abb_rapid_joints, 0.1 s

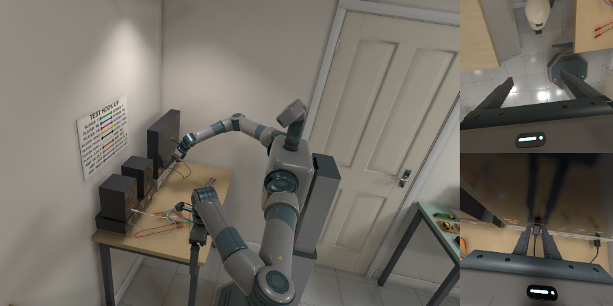R joints 81 55 -100 95 -125 51 56, 746 -380 954, 55 0 -84, 0 -100 0, 30. L joints 78 90 -66 142 -80 98 -127, 333 421 1116, 0 0 -100, 0 -100 0, 128. Torso joints 803. Base. Camera 209 1126 1918, 8 -88 -46, -98 -16 13
T_ROB_R: MoveAbsJ [81.0,54.7,-99.7,95.1,-125.0,50.9,55.6], vmax, fine, tool0;
T_ROB_R: g_MoveTo 29.7;
T_ROB_L: MoveAbsJ [78.4,89.7,-65.9,142.3,-80.2,97.6,-126.8], vmax, fine, tool0;
T_ROB_L: g_MoveTo 128.0;
Set_torso [803.5];
Set_base [0.0,0.0,0.0];

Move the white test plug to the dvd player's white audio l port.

T_ROB_R: MoveAbsJ [81.3,55.4,-99.5,96.7,-125.9,51.7,56.5], vmax, fine, tool0;
Set_base [0.1,0.0,0.0];
